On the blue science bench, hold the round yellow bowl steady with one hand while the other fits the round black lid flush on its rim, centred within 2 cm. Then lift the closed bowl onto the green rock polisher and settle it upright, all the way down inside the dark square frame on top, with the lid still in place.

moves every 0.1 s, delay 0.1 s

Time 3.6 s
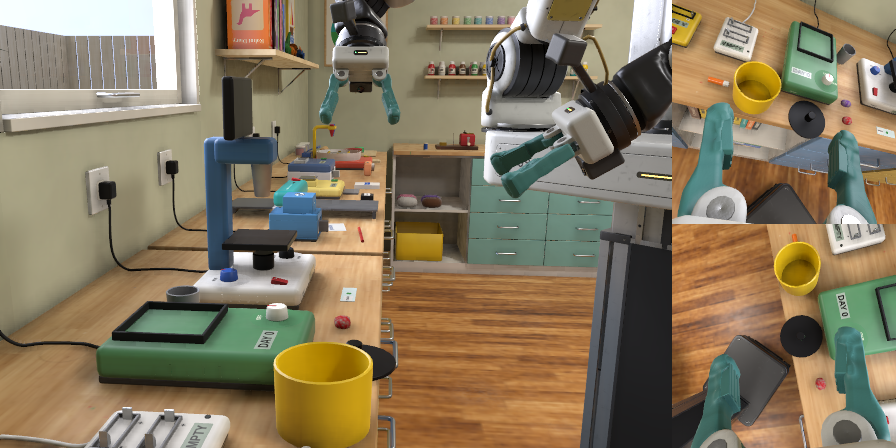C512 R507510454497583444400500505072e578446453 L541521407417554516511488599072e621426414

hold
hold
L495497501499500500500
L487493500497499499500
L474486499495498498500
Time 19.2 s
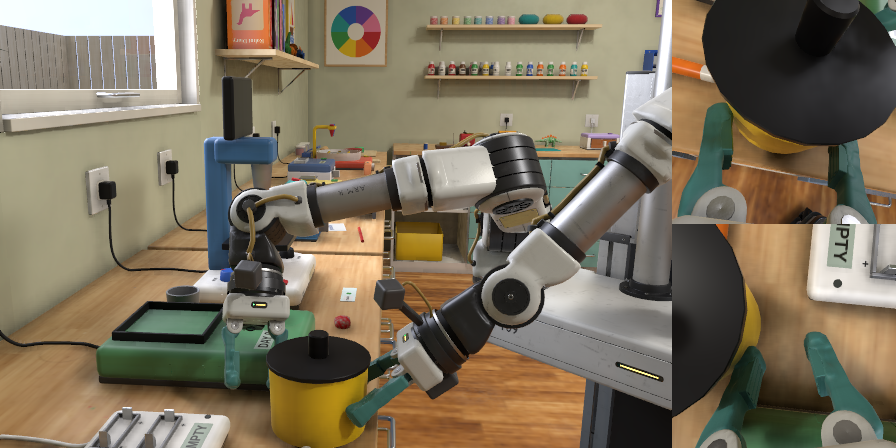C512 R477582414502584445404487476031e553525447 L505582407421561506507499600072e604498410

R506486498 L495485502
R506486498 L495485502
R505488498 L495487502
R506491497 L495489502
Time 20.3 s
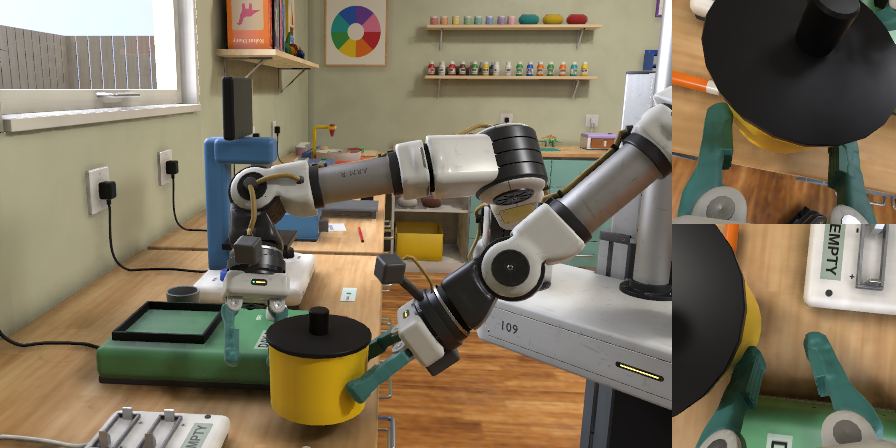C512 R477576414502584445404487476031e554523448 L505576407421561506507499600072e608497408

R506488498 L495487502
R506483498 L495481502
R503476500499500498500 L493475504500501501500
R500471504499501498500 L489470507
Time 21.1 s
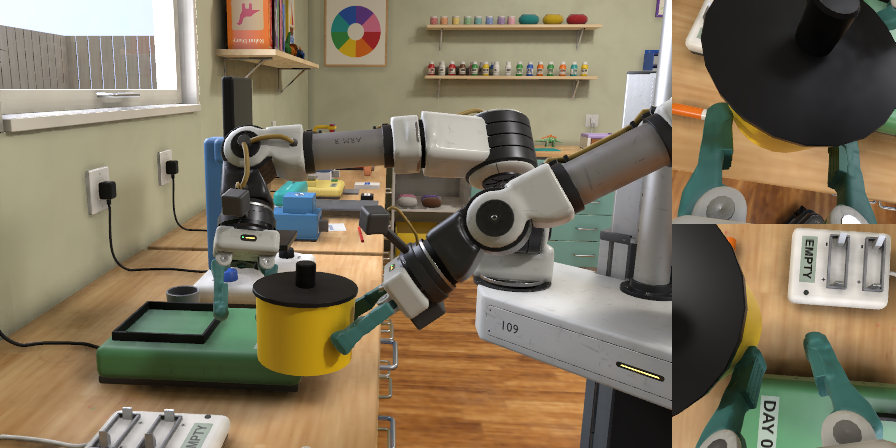C512 R473564417501584445403486478031e551519452 L501564410421561508509500600072e612500400

R476499528500505499500 L464497527500506502500
R476499528499505499500 L464497527501506502500
R476499527499505499500 L464498527501505502500
R475499527499505499500 L464498527500505501500
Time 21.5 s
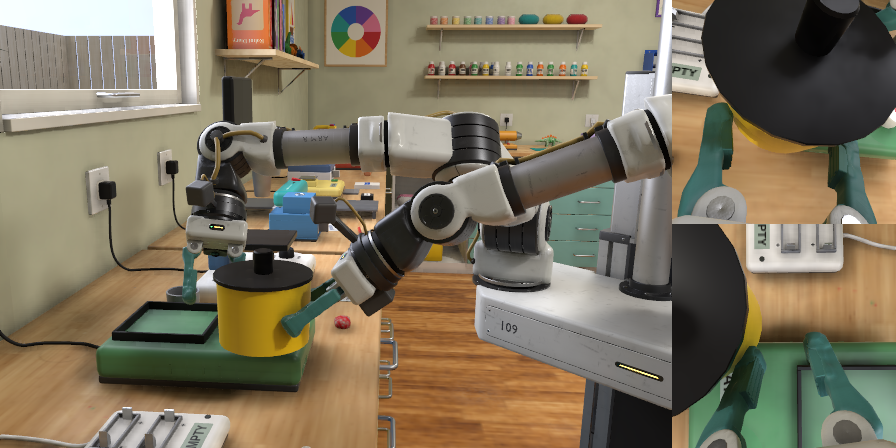C512 R460563430496584445402487487030e542520456 L487563420422561515519500598072e601508398

R475499527499505499500 L464497528500505501500
R476499527499505499500 L464497527500505501500e465527513
R476499526499505499500 L464497527501505502500e466527517
R476499526499505499500 L464498527500505502500
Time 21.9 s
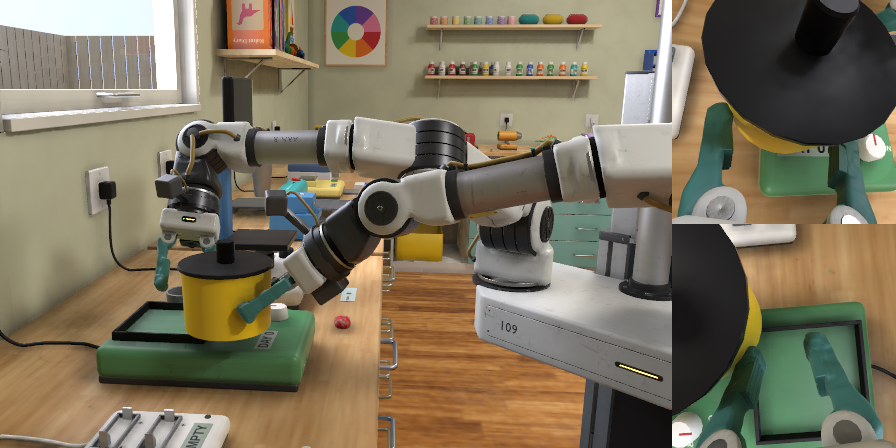C512 R450563440493584445401487494031e532522463 L476563429424562520526500597072e589518400

R477499525499505500500 L466498527500505502500
R479498524500505500500 L467499526500505501500
R482498520500504499500 L471499523501504501500
R485499516499503499500 L474500520501503502500
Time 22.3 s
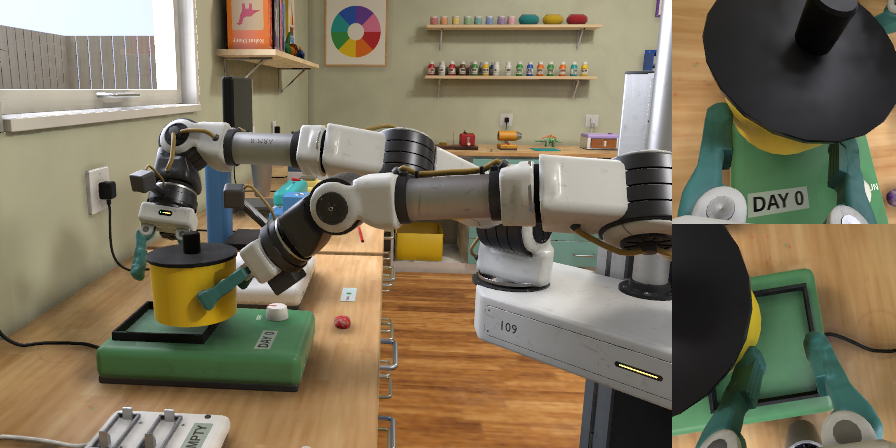C512 R437563453488584447401487503030e522526472 L462563439426562527535500594072e577528407

R489500512499503499500 L479500517500502502500
R493501509499502500500 L483502515500501502500
R497501505499501500500 L489503511
R501502500 L493504507
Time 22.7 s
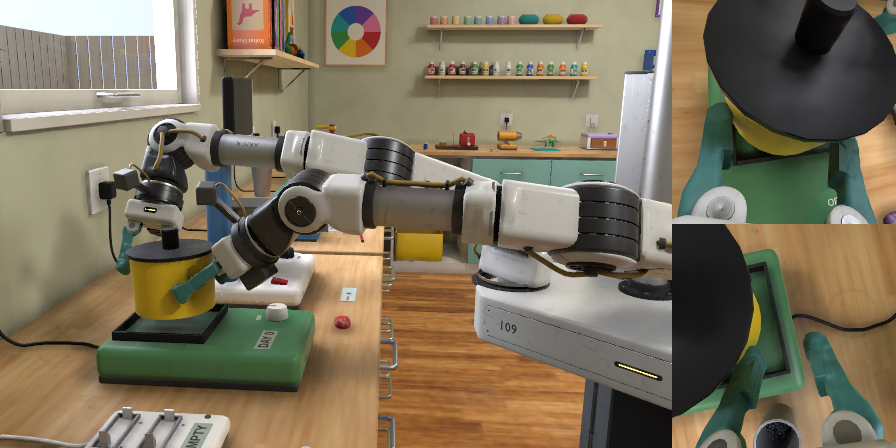C512 R430564460485584448401487508030e517529479 L454563445427561531539500592072e570536417

R504501497
L497501504
hold
hold
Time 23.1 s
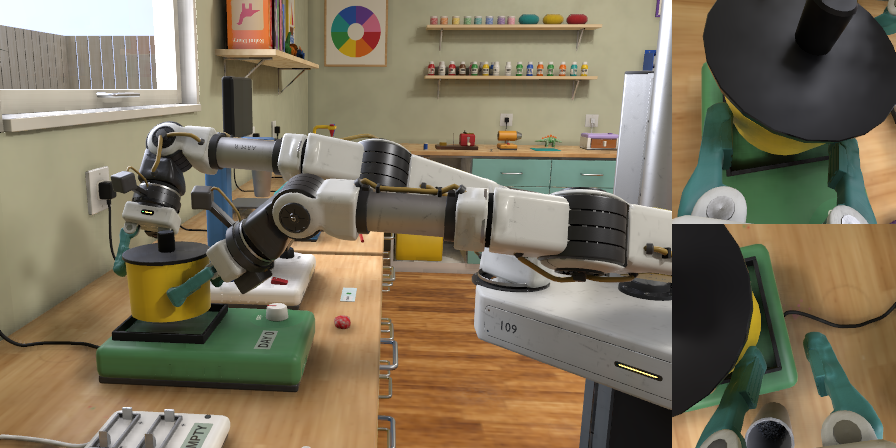C512 R429565461484584448401486509030e516530480 L453565446427561531540500592072e569538420

hold
R507501496 L500502503
R508504496 L501505503
R509507496 L501508503
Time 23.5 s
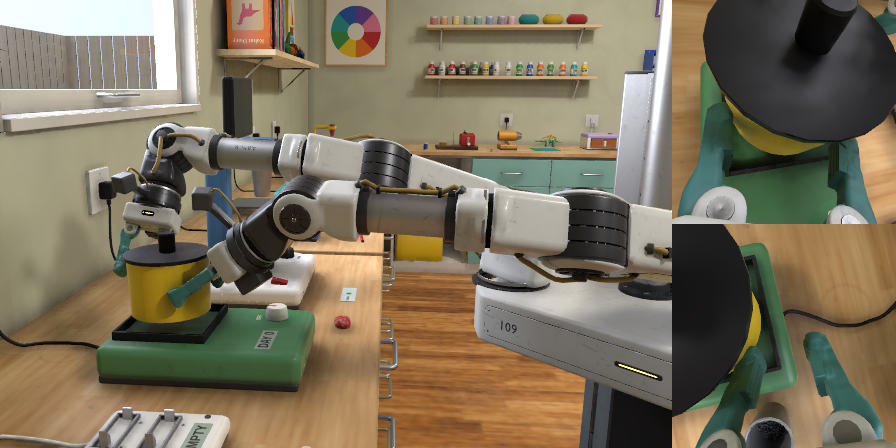C512 R429566461484584447401486509031e516530480 L453565446427561531539500592072e569538419

R508508496 L500509503
R507508496 L499509503
R506508496 L498509503500499500500
R506506496 L498507503
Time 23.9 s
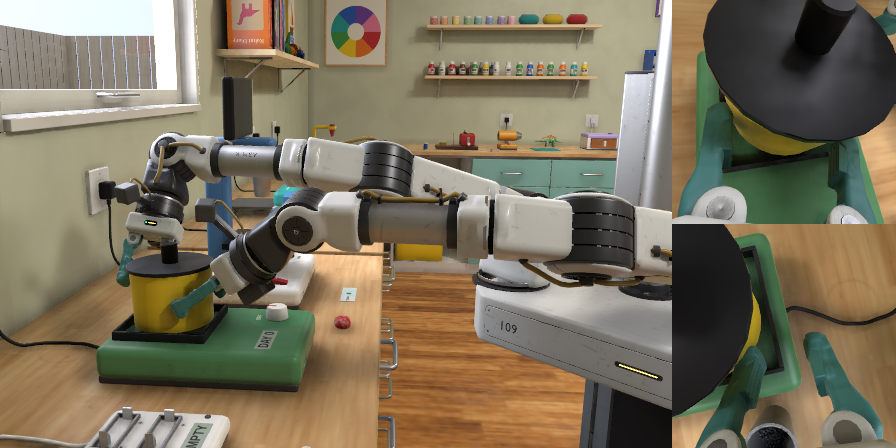C512 R430569461484584447401486509030e517530478 L454569446427561531539500592072e570539417

R506504496 L498506503
R506502496
hold
hold
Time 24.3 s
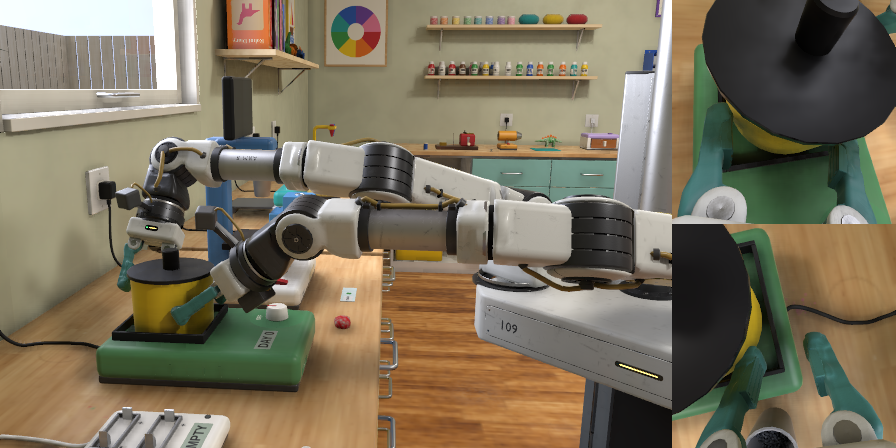C512 R430571462484583447401486509030e517531478 L454571446427561532540500592072e569540417

R501500499 L502500502
R499498503 L507498500
R498487508503500498500 L513489497
R501474513506500498500 L518477493
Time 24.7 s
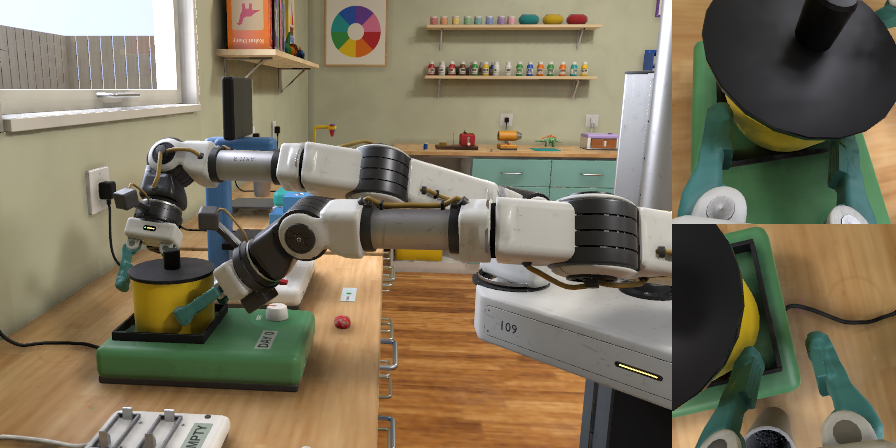C512 R430571462485583447401488508033e516532479 L455571446427561531539500592072e570539416

R510462515509500498500 L523466492
R519458515510500498500 L526461493
R522459512510500498500 L526462494
R521465510508500498500 L523468495
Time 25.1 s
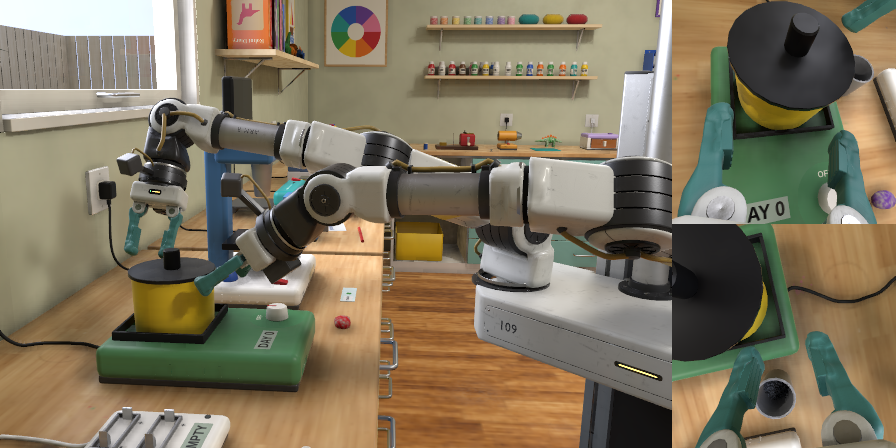C512 R433556468488590457401490507033e516527483 L463558443426560530538500592072e577529408

R515476506506500498500 L516477497
R510485504504500498500 L510485498
R506493502 L506493499
hold
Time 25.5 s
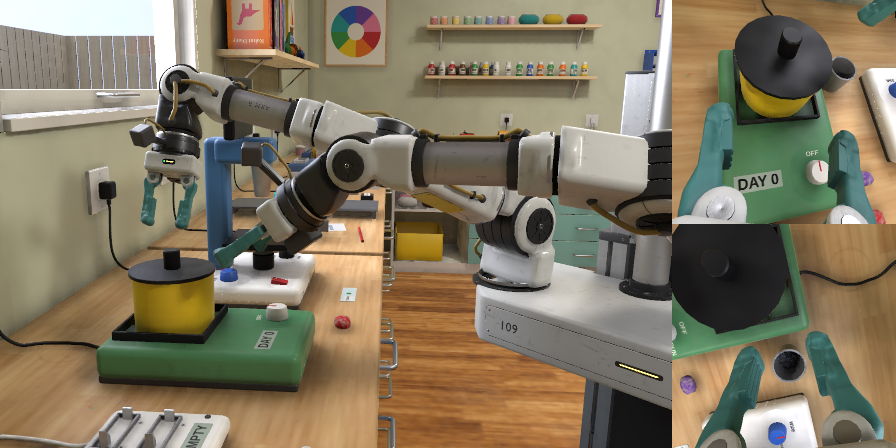C512 R438548470490593464401492506033e519522482 L469551442427561531538500592072e582522404

R502499500 L502498500
hold
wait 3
R503498499 L502498499
hold
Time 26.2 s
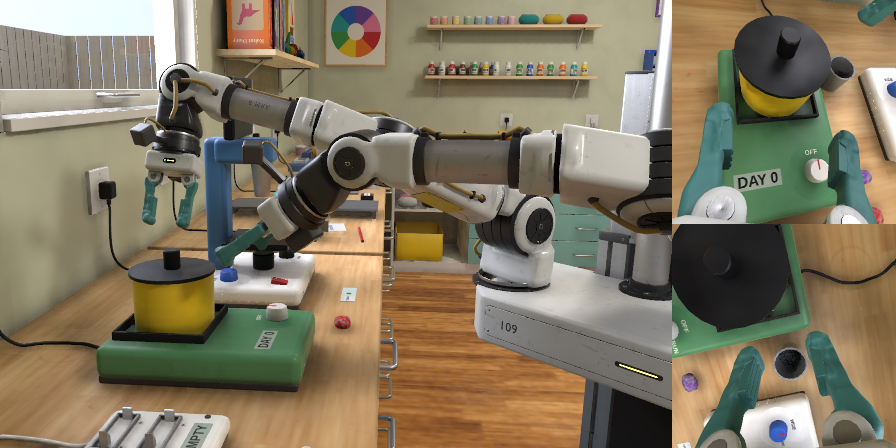C512 R438548470490593464401492506033e519522482 L469550442427561531539500592072e583521404

L502498499
hold
hold
hold
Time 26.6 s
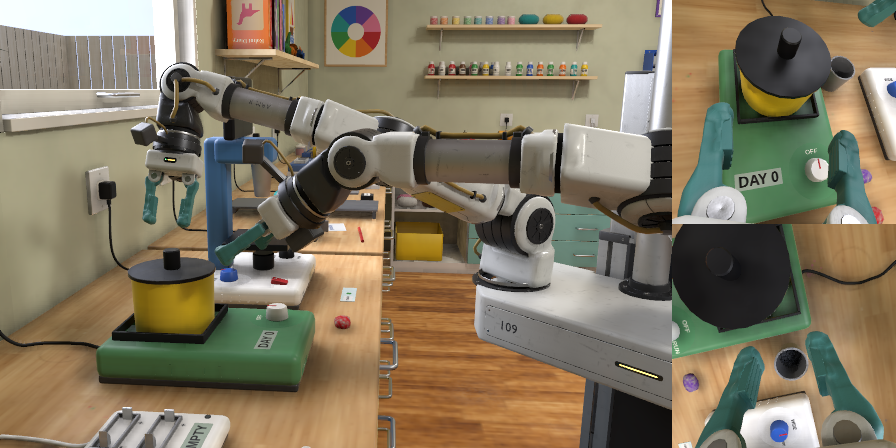C512 R438548470490593464401492506033e519522482 L469550442427561531539500592072e583521404

hold
hold
hold
hold
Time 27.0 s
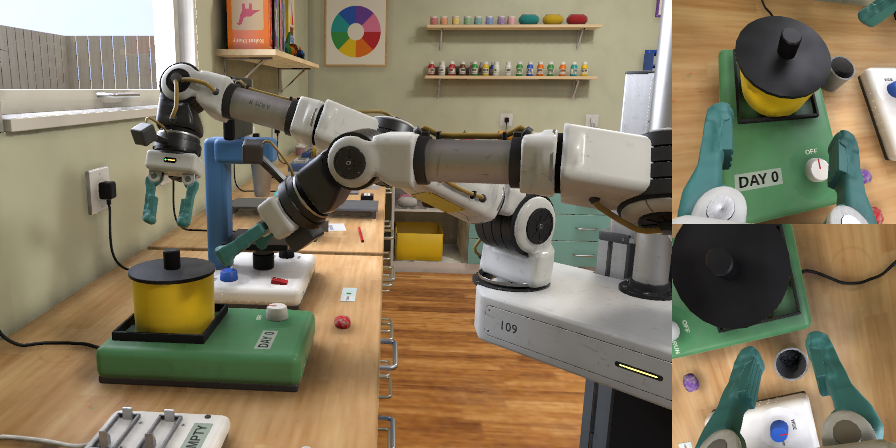C512 R438548470490593464401492506033e519522482 L469550442427561531539500592072e583521404

done
